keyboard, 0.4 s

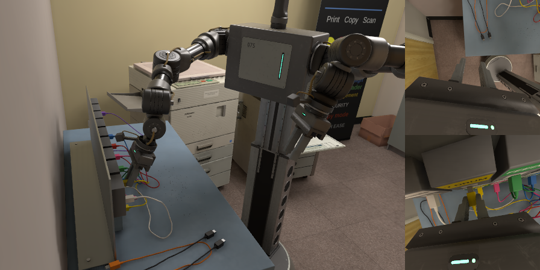R -206 608 903, -38 91 -15, -37 0 93, 17. L 262 397 763, -34 94 -4, -13 0 99, 32. Base. Camera 789, 3 43 90, 100 -6 0

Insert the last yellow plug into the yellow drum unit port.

R> a19 r1 s7 j1 x17
